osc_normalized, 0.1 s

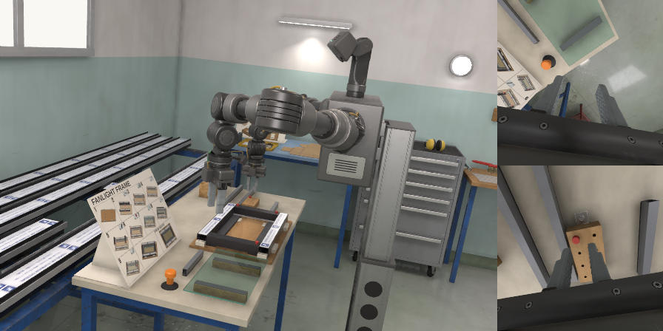R 462 -485 900, 0 1 -100, -100 1 0, 25. L 394 441 1127, 0 0 -100, -65 76 0, 50. Base. Camera 64 1695 1593, 19 -95 -25, -97 -22 11

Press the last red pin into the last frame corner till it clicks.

[0.004, -0.003, -0.001, -0.002, -0.002, -0.008, 0.55, 0.000, 0.000, 0.000, 0.000, 0.000, 0.000, 0.10, 0.000, 0.000, 0.000]
